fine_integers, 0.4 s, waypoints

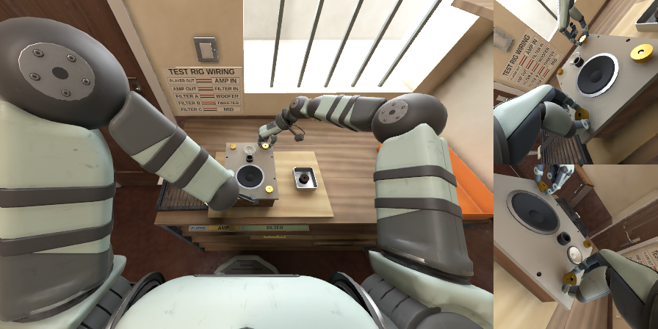R 575 -78 125, 1 0 -100, 2 100 0, 10, tips 12 24 104, 12 56 105, 6 37 59, -9 34 52. L 381 56 125, 0 1 -100, -100 -3 0, 10, tips 13 -23 104, 13 -55 105, 6 -36 59, -8 -34 53. Base. Head 0 55. Camera 127 -1 635, 57 0 -82, 0 -100 0
57474,-7773,12539,359,31350,27,982,1225,2410,10390,1234,5620,10522,557,3684,5854,-859,3388,5215,38066,5556,12468,-22543,21817,80,981,1332,-2303,10425,1303,-5461,10503,577,-3627,5869,-814,-3372,5252,0,0,0,15,9597

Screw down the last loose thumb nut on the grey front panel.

57607,-7700,12600,9987,29717,112,0,1441,3643,10098,1435,4209,10121,559,3687,5472,-859,3391,4941,38089,5708,12382,-14821,27670,72,0,1380,-3631,10049,1489,-4202,10119,579,-3630,5438,-814,-3375,4950,5,-5,-2,16,9592
